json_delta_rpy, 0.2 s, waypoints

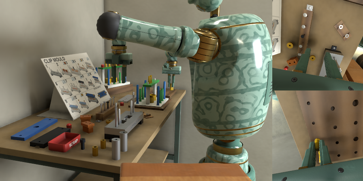R 430 -422 877, 1 0 -100, 98 18 0, 11. L 461 156 991, 1 0 -100, -99 -17 -1, 34. Base. Camera -177 1209 1198, 45 -87 -20, -88 -47 1

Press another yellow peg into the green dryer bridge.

{"right": {"position": {"x": 0.1, "y": 11.9, "z": 35.6}, "rotation": {"roll": -0.1, "pitch": 0.1, "yaw": -0.1}, "grip": 0.00}, "left": {"position": {"x": 0.0, "y": 0.2, "z": 0.0}}, "base": {"forward": -0.1, "left": 0.0, "turn_left": 0.0}}
